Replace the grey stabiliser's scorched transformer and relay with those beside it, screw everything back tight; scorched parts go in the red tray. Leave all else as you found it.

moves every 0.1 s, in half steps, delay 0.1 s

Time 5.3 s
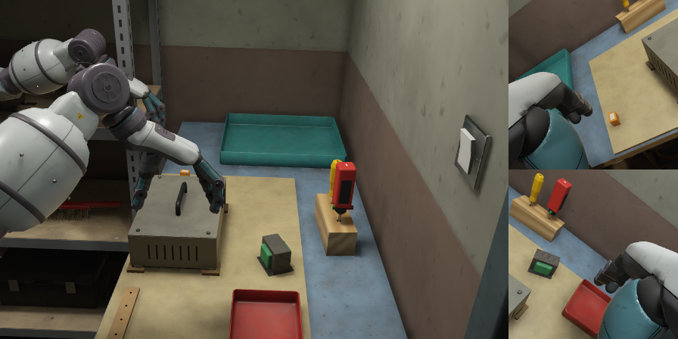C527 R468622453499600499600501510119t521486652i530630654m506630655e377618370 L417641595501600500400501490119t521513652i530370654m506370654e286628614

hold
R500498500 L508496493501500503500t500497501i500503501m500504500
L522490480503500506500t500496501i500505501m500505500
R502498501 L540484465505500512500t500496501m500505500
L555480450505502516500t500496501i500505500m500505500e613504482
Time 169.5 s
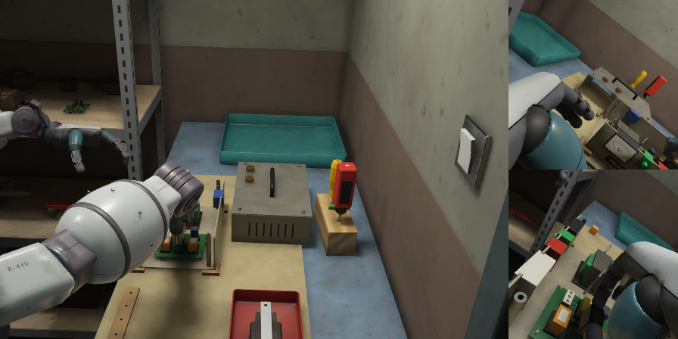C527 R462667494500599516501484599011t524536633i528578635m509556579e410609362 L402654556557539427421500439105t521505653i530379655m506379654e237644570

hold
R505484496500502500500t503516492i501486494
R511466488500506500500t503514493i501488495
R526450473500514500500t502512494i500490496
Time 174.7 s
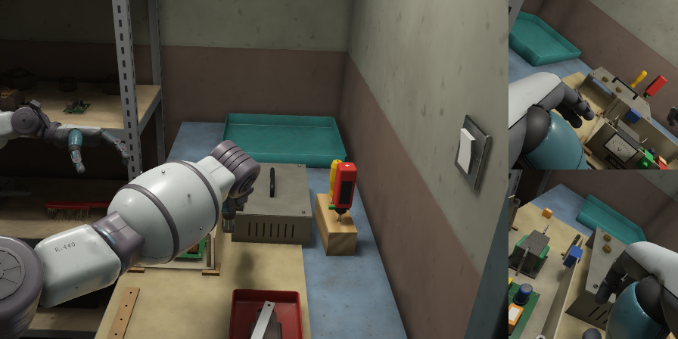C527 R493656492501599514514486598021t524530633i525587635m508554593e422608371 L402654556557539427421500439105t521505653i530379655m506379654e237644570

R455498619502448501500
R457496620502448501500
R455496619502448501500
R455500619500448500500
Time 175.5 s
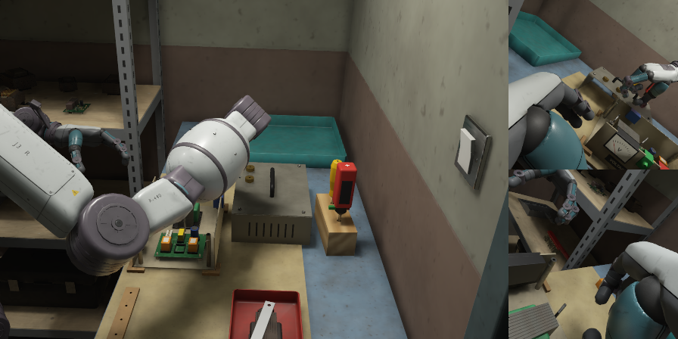C527 R473655544490599512440485579021t524530633i525587635m508554593e443622425 L402654556557539427421500439105t521505653i530379655m506379654e237644570

R456512617500450500500
R456520617500450500500
R454526616501450498500
R455528615501450498500
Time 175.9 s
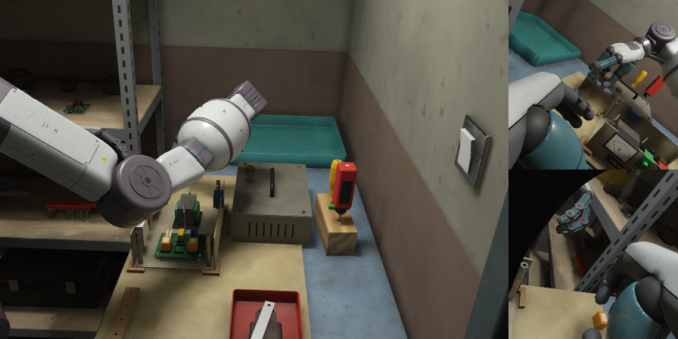C527 R462658572485599507413484546021t524530633i525587635m508554593e447620458 L402654556557539427421500439105t521505653i530379655m506379654e237644570

R456526613501452498500e495444655
R463526592501460498500e493440629
R477530563499472497500e484456599
R486536533501484498500
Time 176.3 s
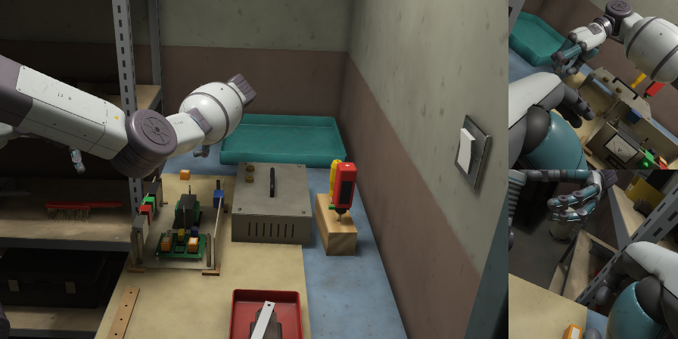C527 R454665594484599503403484515021t524530633i525587635m508554593e445610491 L402654556557539427421500439105t521505653i530379655m506379654e237644570

R493534512501494498500
R498522499
R501508498
hold
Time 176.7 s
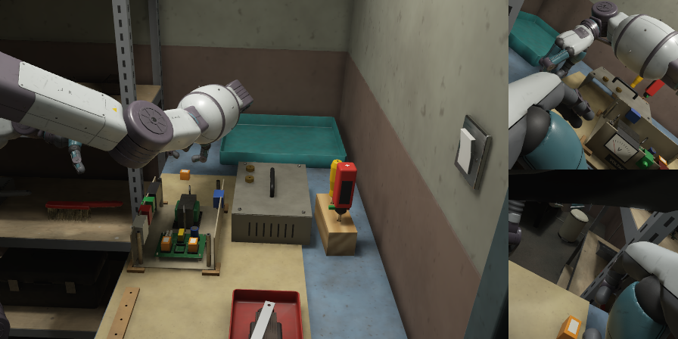C527 R452670596484599502402484510021t524530633i525587635m508554593e442608499 L402654556557539427421500439105t521505653i530379655m506379654e237644570

hold
R498512495
R498522487
R497528485
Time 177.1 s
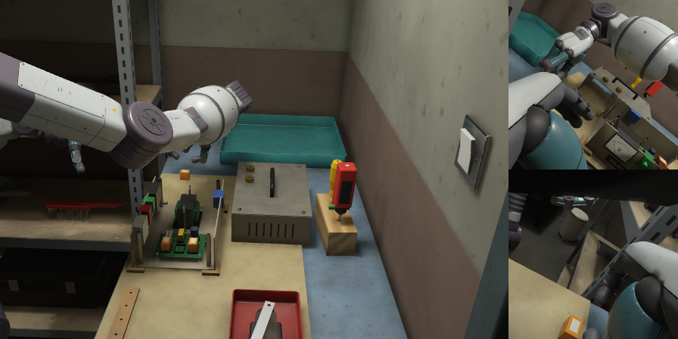C527 R452671596484599502402484510021t524530633i525587635m508554593e442608499 L402654556557539427421500439105t521505653i530379655m506379654e237644570

R499526490
R498524495
R496522498
R498520499
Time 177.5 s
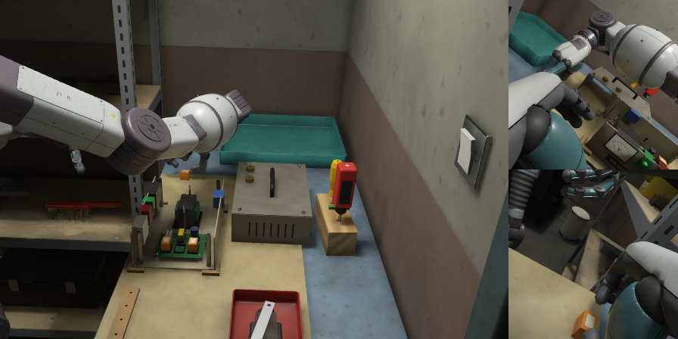C527 R452678594484599502402484511021t524530633i525587635m508554593e441611497 L402654556557539427421500439105t521505653i530379655m506379654e237644570

R500518500
hold
R500504500
Rt500502500i500498500
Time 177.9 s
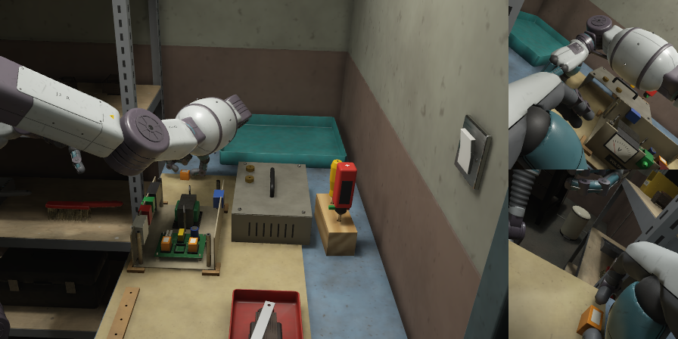C527 R452681594484599502402484511021t524530633i525587635m508554593e440612498 L402654556557539427421500439105t521505653i530379655m506379654e237644570

R500500500t500505500i501495500
Ri501495500
Ri501495500
Rt500502500i500495500
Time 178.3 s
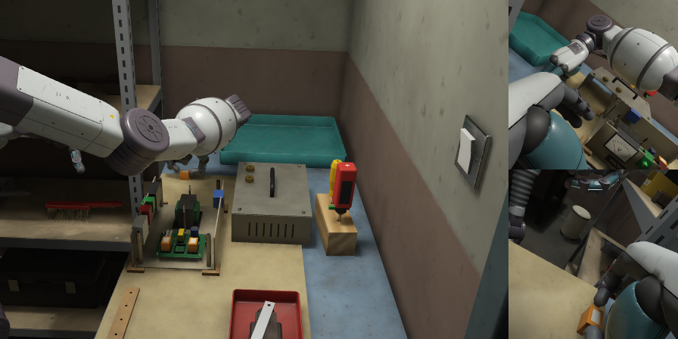C527 R452681594484599502402484511014t524534633i526582635m508554593e440612498 L402654556557539427421500439105t521505653i530379655m506379654e237644570

Ri500495500
Ri500499500
Rt500500499i500498499m500500499
Rt501503498i501496497m501500496
Rt501505498i501493497
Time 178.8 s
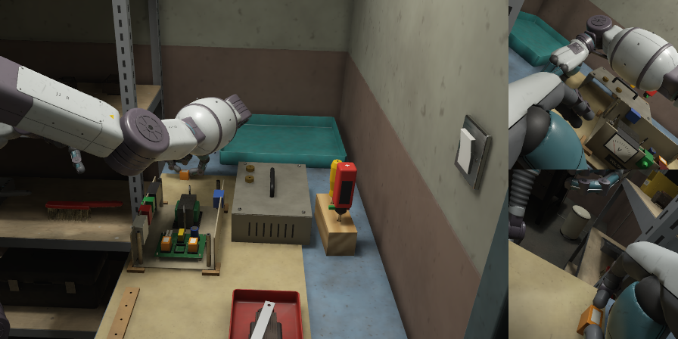C527 R452681594484599502402484511012t524534633i526579636m508554593e440612498 L402654556557539427421500439105t521505653i530379655m506379654e237644570

Rt501505498i501494498m500500496
R500492500t500507498i501493498m500500496
R500484500m500500496
R500476500m500500496
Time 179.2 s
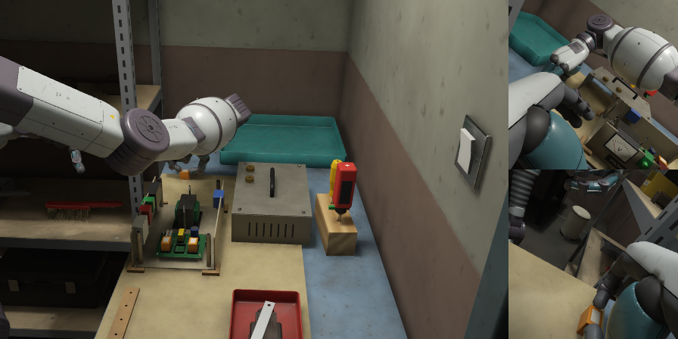C527 R452679594484599502402484511011t524535633i526578635m509554587e440612497 L402654556557539427421500439105t521505653i530379655m506379654e237644570

R500470500i501493497m500500496
R500468500
R500472500t501507497m500500496
R500484500
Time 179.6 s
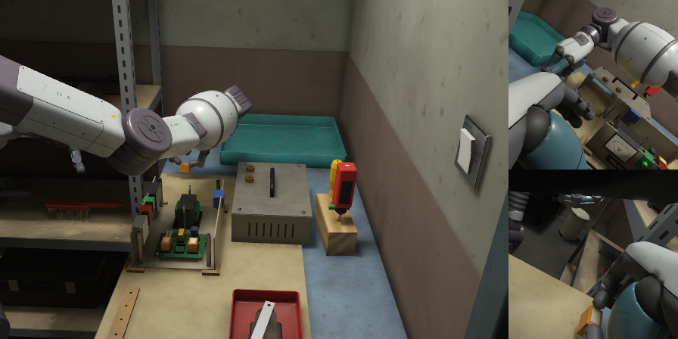C527 R452673594485599502402485511011t524535634i526578635m509554583e441611496 L402654556557539427421500439105t521505653i530379655m506379654e237644570

hold
Rm500501498
hold
R499498497
R501492482500506500500
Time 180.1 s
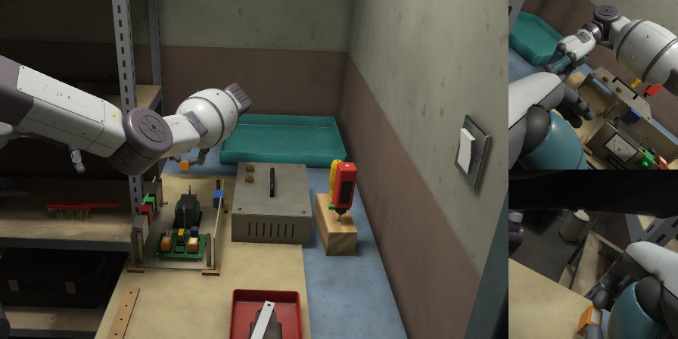C527 R452672594484599502402484511011t524535634i526578635m509555579e442611496 L402654556557539427421500439105t521505653i530379655m506379654e237644570

R505484462500516500500e520518431
R511474431499530502500e528532383
R512462404501540503500e525538347
R514456384501548503500
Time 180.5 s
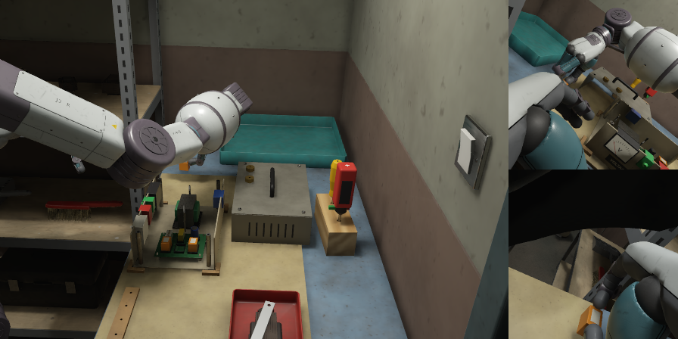C527 R453668586485599503404485522012t524535633i526578635m509555579e446614482 L402654556557539427421500439105t521505653i530379655m506379654e237644570

R515448378501552503500
R513452373501554503500
R512456370503554504500
R515468369503554504500
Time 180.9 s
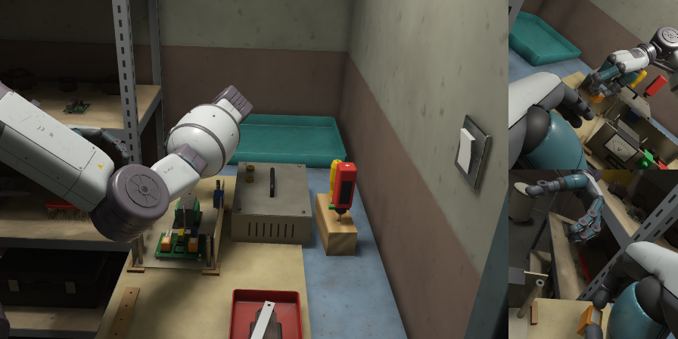C527 R455658561488599509419485556012t524535633i526578635m509555579e447621443 L402654556556539427421500439105t521505653i530379655m506379654e237644570

R514488366501556503500
R513498364501558503500
R513500365501558503500e443452318
R512502374501554503500
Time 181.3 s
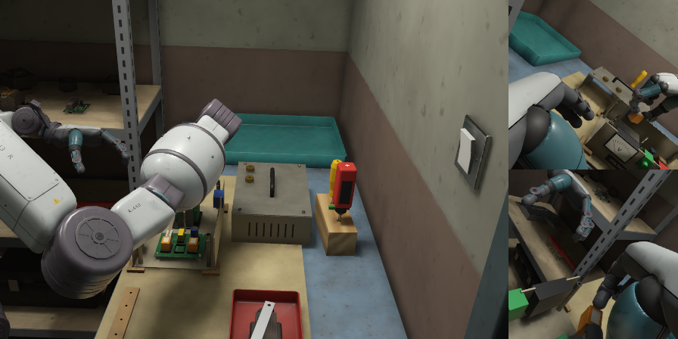C527 R458654533492599514449484585012t524535633i526578635m509555579e438618403 L402654556557539427421500439105t521505653i530379655m506379654e237644570

R512506383501550503500
R510518394501546503500
R510534403502540501500
R509546421500534500500
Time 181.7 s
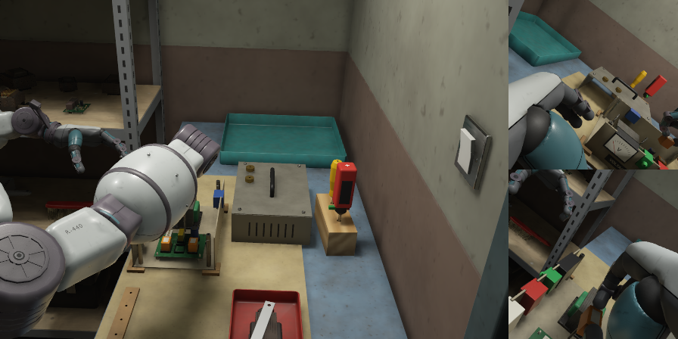C527 R461656507496599517485483597012t524535633i526578635m509555579e426603370 L402654556557539427421500439105t521505653i530379655m506379654e237644570

R507546447500522500500
R504544472500512500500
R501542489
R501536498
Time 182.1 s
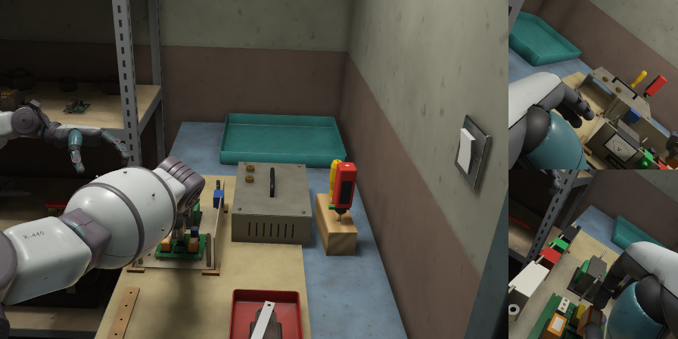C527 R462664495499598518502482598012t524535633i526578635m509555579e419594359 L402654556557539427421500439105t521505653i530379655m506379654e237644570

R500532500
R500526500
hold
R500502500
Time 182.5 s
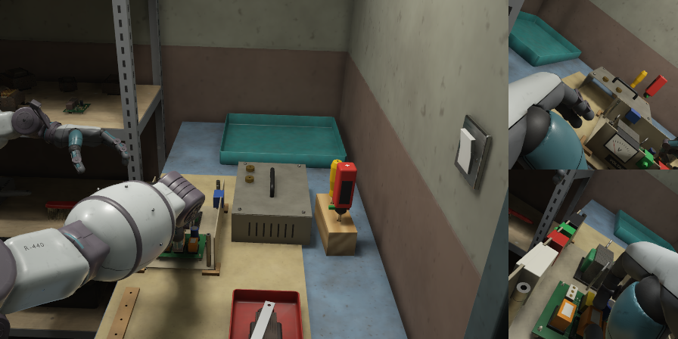C527 R463672494499598518503482598012t524535633i526578635m509555579e418598360 L402654556557539427421500439105t521505653i530379655m506379654e237644570

hold
hold
R499504502498502499500
R498506504496504498500
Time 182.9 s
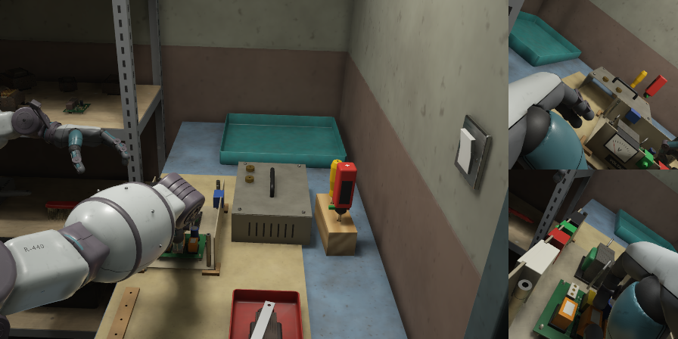C527 R463673494499598517504483598012t524535633i526578635m509555579e418598360 L402654556557539427421500439105t521505653i530379655m506379654e237644570

R498508504
R500508500
R500508500
R500508500
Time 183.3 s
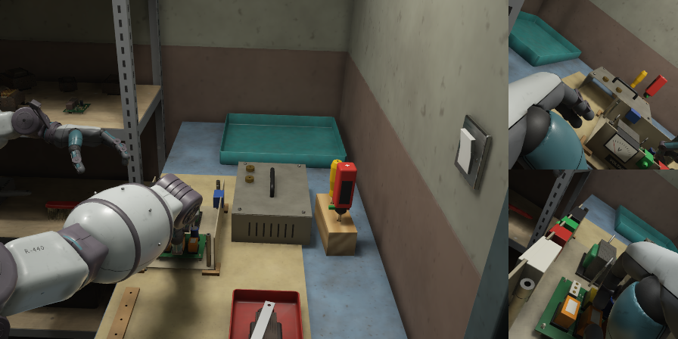C527 R462674494500599516505484599012t524535633i526578635m509555579e417599361 L402654556557539427421500439105t521505653i530379655m506379654e237644570

hold
hold
hold
Rt501504499i501496499
R500498500t501500500i500499500
